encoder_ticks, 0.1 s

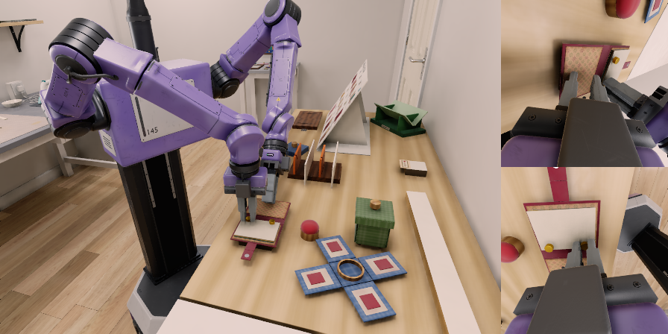R joints 130 -1 41 92 -21 -61 121, 480 -4 848, -1 0 -100, -76 -65 0, 13. L joints 142 23 19 127 -62 5 89, 463 83 846, 35 -53 -77, 41 -65 64, 25. Torso joints 659. Base. Camera 961 -382 1303, -68 56 -47, 66 75 -5
3524,2037,2509,3091,1805,1349,3424,13,3666,2312,2270,3495,1342,2103,3063,25,659,0,0,2048

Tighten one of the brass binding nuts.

3504,2063,2539,3085,1774,1315,3301,28,3658,2309,2269,3491,1342,2103,3063,26,658,0,0,2048
